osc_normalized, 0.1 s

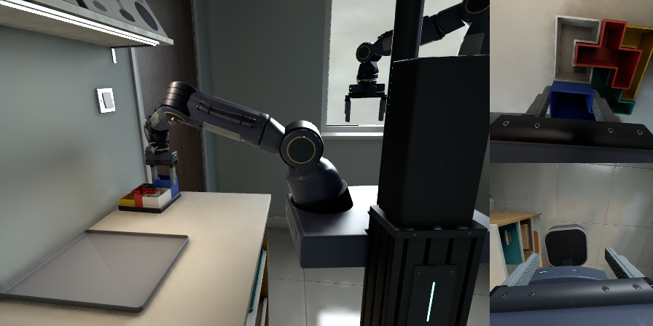R 368 -84 298, 0 0 -100, 0 -100 0, 110. L 359 671 78, -1 -1 -100, 21 98 -1, 62. Base. Camera -675 338 431, 96 2 -27, 1 -100 -3

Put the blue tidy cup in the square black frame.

[0.000, 0.000, 0.000, 0.000, 0.000, 0.000, -1.00, 0.001, 0.002, -0.012, 0.000, 0.000, 0.000, 0.12, 0.000, 0.000, 0.000]
